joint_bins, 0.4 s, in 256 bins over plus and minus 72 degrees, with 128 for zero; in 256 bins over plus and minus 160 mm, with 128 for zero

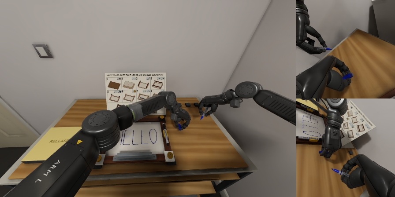R joints 95 78 -84 95 104 -60 -24, 495 -397 135, 0 0 -100, 79 62 0, 6, tips 15 36 124, 23 57 126, 7 57 125, -10 43 56, -22 42 51. L joints 90 -20 -91 41 112 -58 -45, 479 -262 59, 0 0 -100, 13 99 0, 9, tips 15 -32 124, 24 -55 126, 7 -57 125, -10 -43 56, -22 -42 51. Torso joints 229. Base. Head -8 30. Camera 134 -17 533, 80 -12 -59, -14 -99 1

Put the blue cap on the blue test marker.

125 129 130 132 134 134 123 0 128 128 128 128 128 128 128 128 128 128 128 128 128 128 128 130 147 131 159 125 138 137 0 128 128 128 128 128 128 128 128 128 128 128 128 128 128 128 128 128 128 128 128 128
